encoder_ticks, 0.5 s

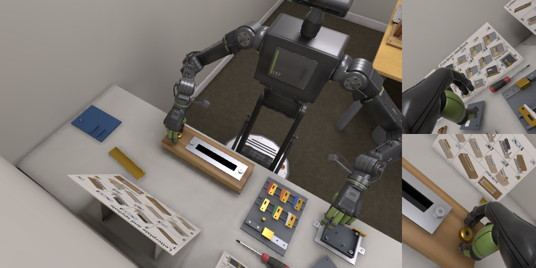R joints 13 47 -10 119 39 -80 24, 457 -305 81, 0 1 -100, 100 6 1, 40, tips 14 20 124, 24 74 125, 6 74 126, -10 40 63, -22 39 58. L joints 1 59 -3 121 30 -43 33, 512 343 159, 50 -3 -86, -86 8 -50, 32, tips 15 -23 125, 24 -71 125, 6 -71 125, -10 -40 66, -22 -39 60. Torso joints 467. Base. Camera 948 89 1007, -49 -28 -83, -53 85 3
2193,2584,1939,3402,2488,1138,2325,40,14,20,124,24,74,125,6,74,126,-10,40,63,-22,39,58,2063,2720,2018,3419,2391,1553,2424,32,15,-23,125,24,-71,125,6,-71,125,-10,-40,66,-22,-39,60,467,0,0,2048

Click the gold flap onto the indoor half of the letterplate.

2228,2595,1951,3409,2507,1112,2328,40,15,19,124,24,74,125,6,74,126,-10,40,65,-21,39,60,2064,2720,2018,3419,2391,1553,2424,33,15,-23,125,24,-71,125,6,-71,125,-10,-40,65,-21,-39,60,467,0,0,2048
